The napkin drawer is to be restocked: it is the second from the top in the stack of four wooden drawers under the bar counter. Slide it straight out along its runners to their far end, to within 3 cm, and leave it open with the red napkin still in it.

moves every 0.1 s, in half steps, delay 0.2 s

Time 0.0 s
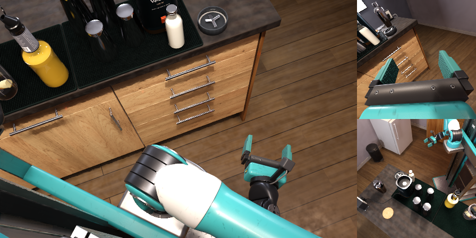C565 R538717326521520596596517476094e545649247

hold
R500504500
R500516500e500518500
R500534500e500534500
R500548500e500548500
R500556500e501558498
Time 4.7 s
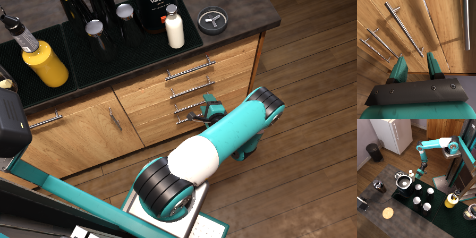C565 R497792400470538587515412544046e532710353

R467528543505488472500
R476520531505490478500
R484514522504494484500
R491508511501496492500
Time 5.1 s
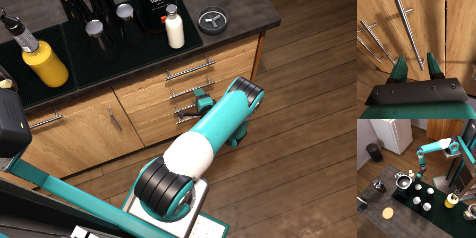C565 R490798408469541586494409542046e523711360

R495504507
R498500504
hold
hold
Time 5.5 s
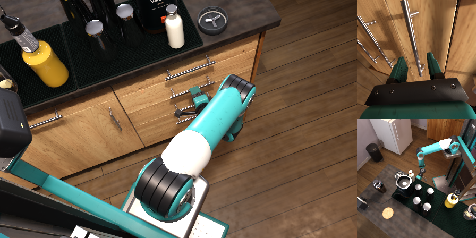C565 R487800411469542585485409540046e520712362

hold
R496508514
R490516528
R483522541
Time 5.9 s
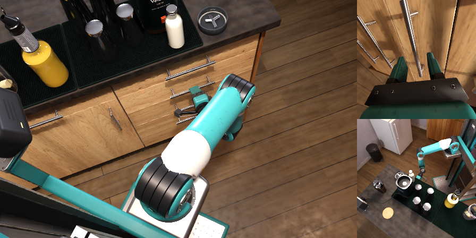C565 R487800412469542585486409540046e519712362

R485522541
R487518536
R492512525
R495506511
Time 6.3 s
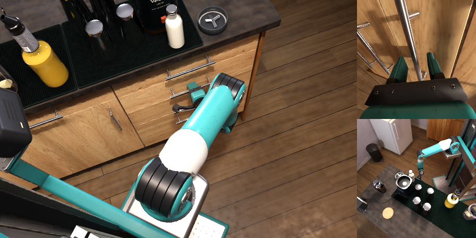C565 R485804420469542585486409540046e513714365

R498502504
hold
R500498500500500500460
R500500500500500500460
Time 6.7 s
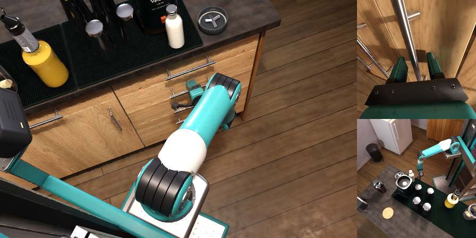C565 R484805422469542585486409540046e511716366

R500500500500500500460
hold
hold
hold
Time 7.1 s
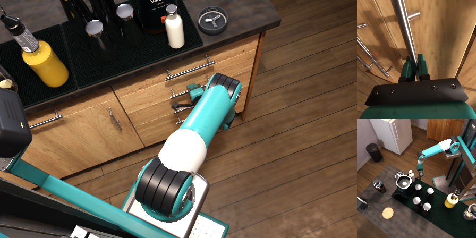C565 R484805422470542585486409540012e511716366

R501498498
R503498488
R510498472
R518498447
R525498424
R533500405
R537500396
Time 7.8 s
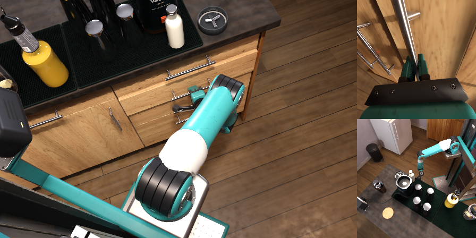C565 R485805418470542585486409540012e514716364

R540500387
R539500391
R539500391
R539500391
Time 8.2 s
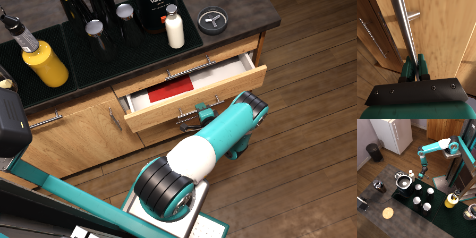C565 R493805396469542585486409540012e530720350

R538500392
R539498391
R539498391
R539498391
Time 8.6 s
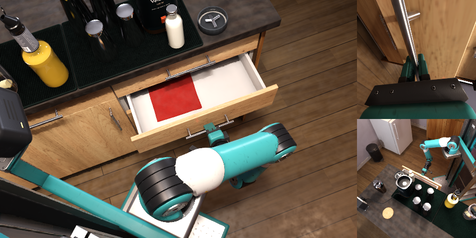C565 R501805373469542585486409540012e546723324

R540498393
R541498391
R535498404
R530498423
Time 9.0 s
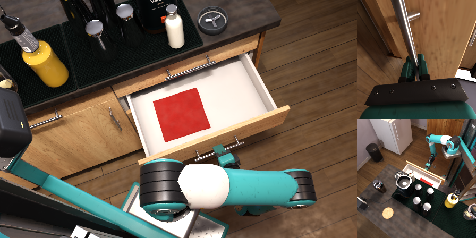C565 R509805351468542585486409540012e553721292

R522498442
R517498455
R513498469
R509498478
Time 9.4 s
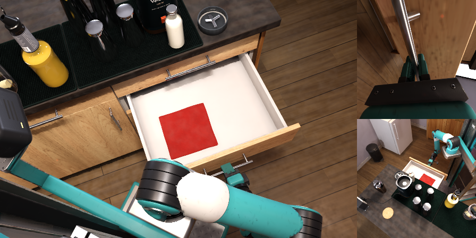C565 R515805334468542585486409540012e552718270

R506498485
R505498487
hold
hold
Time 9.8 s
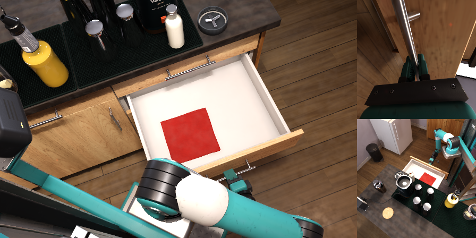C565 R516805329468542585486409540012e550717265

R506498492501502498524
hold
hold
R498500499500502500500
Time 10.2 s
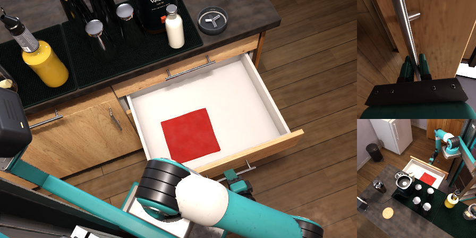C565 R517805328469542585486409539036e550716264

R499500497500502500540
R506492481500500500540
R514480460500500500537
R525466435
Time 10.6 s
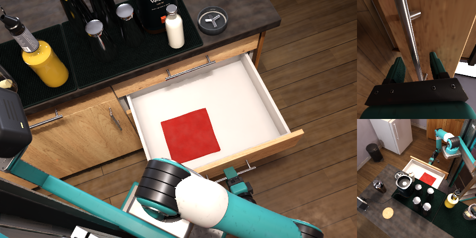C565 R517805327470542586486409539068e550716263

R528460421
R527462425
R520470441
R512484466
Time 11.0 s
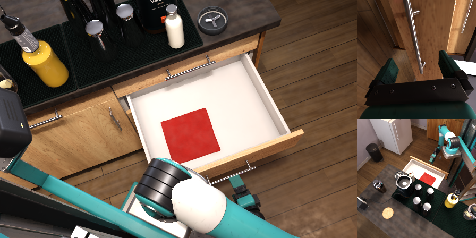C565 R522798314470542586486409540094e547708252

hold
R500500500
hold
hold
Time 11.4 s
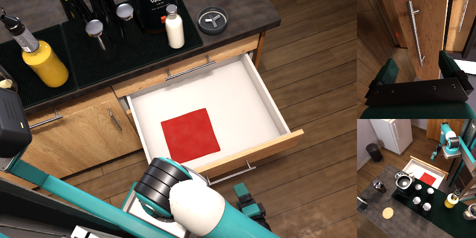C565 R524795308470542586486409540094e545703246

hold
hold
hold
hold
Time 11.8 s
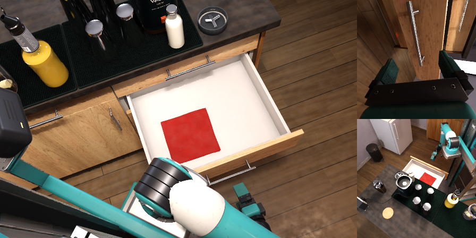C565 R524795308470542586486409540094e545703246

hold
hold
hold
hold
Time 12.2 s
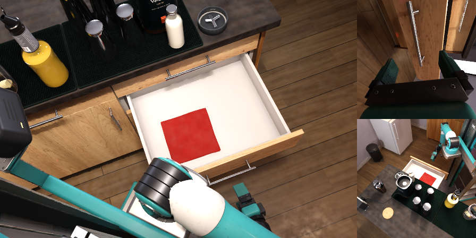C565 R524795308470542586486409540094e545703246

done
